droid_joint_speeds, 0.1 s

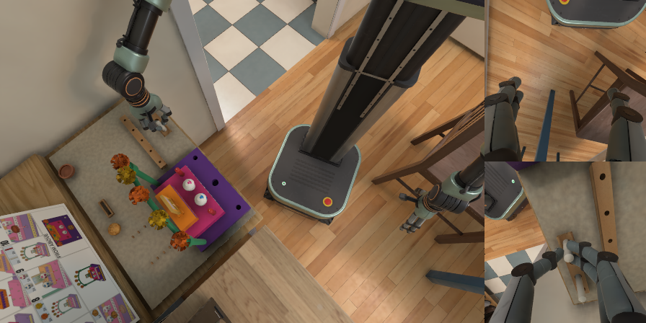R joints -22 47 75 53 -58 25, 263 -553 849, 0 0 -100, 79 -62 0, 4, tips 0 -10 145, 12 10 147, -12 13 147. L joints -7 6 28 -2 -24 2, 144 333 625, -4 12 -99, -100 1 4, 126, tips 0 75 145, 12 -74 147, -12 -74 147. Torso joints 930. Base. Camera 471 -112 1592, -25 -18 -95, -41 91 -7

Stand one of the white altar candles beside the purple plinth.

[-0.08, 0.09, 0.13, 0.05, -0.01, 0.09, 1.00, 0.000, 0.000, 0.000, 0.000, 0.000, 0.000, 0.000, 0.000, 0.000, 0.00, 0.00, -0.01, 0.00, 0.00, 0.00, 0.00, 0.000, 0.000, 0.000, 0.000, 0.000, 0.000, 0.000, 0.000, 0.000, 0.000, 0.000, 0.000, 0.00]
